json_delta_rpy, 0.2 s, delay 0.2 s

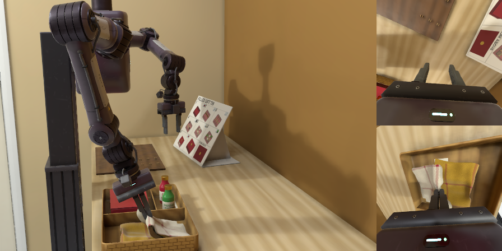R 138 -418 79, 36 -1 -93, -93 3 -36, 2. L 324 190 186, 1 0 -100, 95 32 1, 50. Base. Camera 5 -1583 573, 21 96 -20, 98 -22 -1

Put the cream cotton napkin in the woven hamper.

{"right": {"position": {"x": -16.1, "y": 0.9, "z": -14.0}, "rotation": {"roll": 0.0, "pitch": -2.9, "yaw": -0.3}, "grip": 0.01}, "left": {"position": {"x": -0.6, "y": 0.1, "z": 0.2}}}
